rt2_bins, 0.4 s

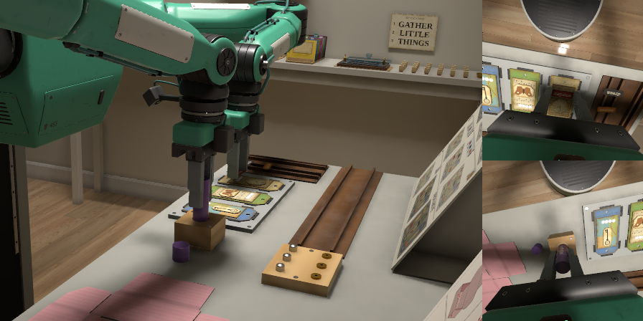R 479 -195 70, 0 -1 -100, 1 100 -1, 23. L 442 81 30, 0 0 -100, 1 100 0, 43. Base. Camera 815 -1004 393, -31 91 -29, 94 33 5

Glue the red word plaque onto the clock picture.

0 128 128 128 128 128 128 227 128 129 128 128 128 128 179 128 128 128
